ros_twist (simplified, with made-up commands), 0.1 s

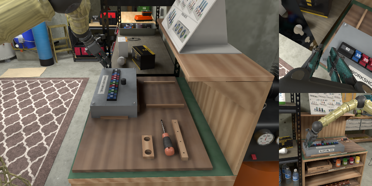R 783 228 125, 52 5 -85, -11 -99 -13, 22. Camera 471 -844 558, 38 77 -50, 90 -44 1

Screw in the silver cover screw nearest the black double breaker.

twist: {linear: {x: 0.022, y: 0.000, z: -0.015}, angular: {x: 0.02, y: 1.39, z: -0.39}}
gripper: {position: 0.022}
